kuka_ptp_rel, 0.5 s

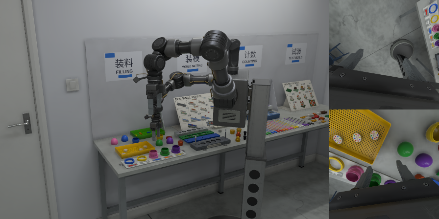R joints 89 7 -113 79 -67 3 -11, 550 -85 892, 0 0 -100, -11 -99 0, 66. L joints 0 138 4 108 -75 46 116, 358 522 1286, 0 0 -100, 0 -100 0, 110. Torso joints 803. Base. Camera -42 1758 1660, 26 -92 -28, -96 -27 0

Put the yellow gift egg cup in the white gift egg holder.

R: PTP_REL {A1 1.37, A2 12.70, A3 -4.67, A4 1.97, A5 4.31, A6 1.16, A7 -10.62}
L: PTP_REL {A1 0.02, A2 -0.06, A3 0.01, A4 0.09, A5 0.02, A6 -0.07, A7 0.08}
